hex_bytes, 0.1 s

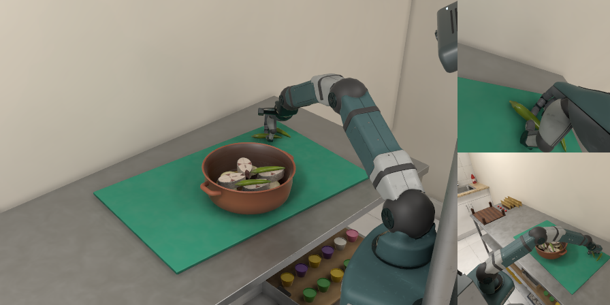R 129 1073 1870, -19 98 -2, -10 0 99, 5, tips 17 27 106, 20 50 107, 7 45 64. Base. Camera 1080, 0 52 86, 100 0 0

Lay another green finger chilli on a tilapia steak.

8137FA7C2800800800F98800800800800800800800800800800800800
